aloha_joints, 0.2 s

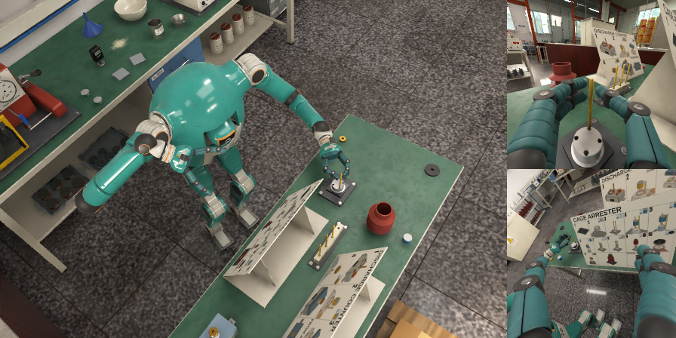R joints 37 87 37 143 -79 70 -33, 379 -193 369, 66 56 -51, 41 -83 -38, 126, tips 0 -75 146, 12 74 147, -12 74 147. L joints 22 36 -1 116 -128 22 -104, 579 218 129, 88 -47 -1, -47 -88 -2, 12, tips 0 15 146, 12 -14 147, -12 -14 147. Torso joints 423. Base. Camera 1130 -560 1531, -47 33 -82, 66 75 -8
[0.381, 0.636, -0.015, 2.033, -2.229, 0.378, -1.818, 0.09, 0.000, 0.015, 0.146, 0.012, -0.014, 0.147, -0.012, -0.014, 0.147, 0.646, 1.525, 0.637, 2.489, -1.372, 1.215, -0.573, 1.00, 0.000, -0.075, 0.146, 0.012, 0.074, 0.147, -0.012, 0.074, 0.147, 0.423, 0.000, 0.000, 0.000]

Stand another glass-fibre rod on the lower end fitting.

[0.347, 0.653, -0.004, 2.059, -2.215, 0.368, -1.818, 0.09, 0.000, 0.014, 0.146, 0.012, -0.014, 0.147, -0.012, -0.014, 0.147, 0.646, 1.526, 0.639, 2.490, -1.371, 1.215, -0.571, 1.00, 0.000, -0.075, 0.146, 0.012, 0.074, 0.147, -0.012, 0.074, 0.147, 0.423, 0.000, 0.000, 0.000]
